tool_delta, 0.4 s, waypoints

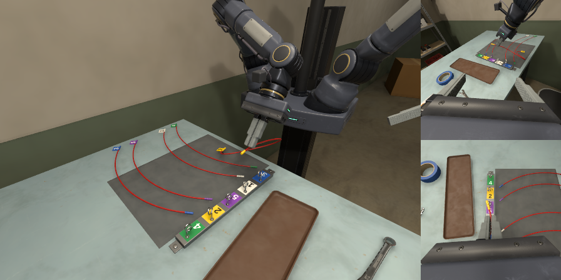R 98 292 474, -41 81 -41, -75 -3 67, 3. L 412 209 396, -90 43 5, 18 25 95, 110. Camera 447, -1 51 86, 100 2 0

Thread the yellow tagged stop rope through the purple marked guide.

R548540463526504453497 L500500500500500500500
